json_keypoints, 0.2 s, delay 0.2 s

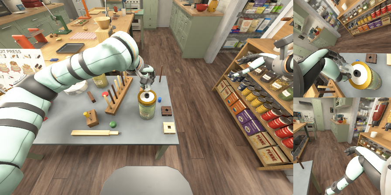R 486 -352 316, 41 49 -77, 77 -64 0, 81, tips 13 -21 96, 18 100 97, 3 101 98. L 467 -4 248, 1 0 -100, -80 60 -1, 32, tips 13 -16 104, 20 -60 105, 5 -61 105. Base. Head 0 42. Camera 153 -2 541, 63 0 -77, 0 -100 0
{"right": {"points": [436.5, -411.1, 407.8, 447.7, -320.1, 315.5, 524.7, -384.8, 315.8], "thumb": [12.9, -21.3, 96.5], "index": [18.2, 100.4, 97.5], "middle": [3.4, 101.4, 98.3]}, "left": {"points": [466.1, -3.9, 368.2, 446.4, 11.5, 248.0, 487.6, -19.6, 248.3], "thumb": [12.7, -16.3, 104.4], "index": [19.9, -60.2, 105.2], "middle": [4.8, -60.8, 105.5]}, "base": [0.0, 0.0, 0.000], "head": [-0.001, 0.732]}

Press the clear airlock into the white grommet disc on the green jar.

{"right": {"points": [437.0, -411.1, 407.7, 448.2, -320.1, 315.3, 525.2, -384.9, 315.7], "thumb": [13.5, -22.0, 96.7], "index": [18.3, 101.0, 96.8], "middle": [3.9, 101.3, 97.9]}, "left": {"points": [462.1, -4.4, 356.0, 447.5, 6.6, 235.9, 477.0, -15.9, 236.0], "thumb": [13.6, -29.1, 102.2], "index": [19.1, -54.3, 104.1], "middle": [5.6, -53.9, 103.5]}, "head": [-0.003, 0.731]}
